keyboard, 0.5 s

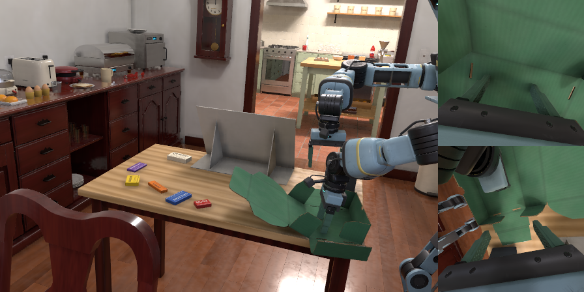R 391 455 1227, 5 100 -1, -98 5 20, 89. L 366 603 1091, -14 99 2, 13 0 99, 85. Base. Camera 619, 2 32 95, 100 -5 0

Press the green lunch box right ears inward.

R> a20 f24 w2 k1 l2
